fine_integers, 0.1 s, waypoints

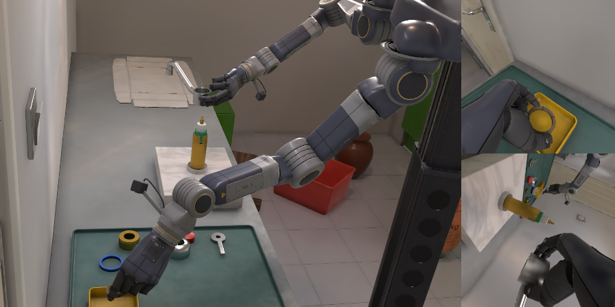R 554 -193 219, 93 14 -33, -17 99 -4, 47, tips 15 16 124, 25 79 125, 8 77 125, -10 43 56, -22 42 50. L 607 534 77, 43 -9 -90, -19 -98 1, 33, tips 14 -13 124, 15 -77 125, 6 -44 65, -10 -42 58, -21 -42 52. Base. Camera 375 1434 884, 4 -89 -46, -99 -11 11
55395,-19272,21928,-1885,19002,711,4721,1543,1569,12428,2494,7858,12527,759,7722,12524,-995,4325,5583,-2188,4176,5046,60682,53400,7742,30022,-2890,6866,3281,1404,-1269,12444,1466,-7656,12505,607,-4442,6475,-983,-4195,5782,-2137,-4151,5233,0,0,0

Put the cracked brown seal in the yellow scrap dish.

55402,-19216,21972,-1839,19013,611,3297,1956,6485,10338,2157,5116,11823,520,5252,11626,-1006,4347,5577,-2129,4135,5064,60641,54843,4165,29943,-3258,6868,1755,1398,-1968,12347,1601,-6953,12430,608,-4450,6476,-1006,-4143,5795,-2038,-4067,5309,3,-48,-1
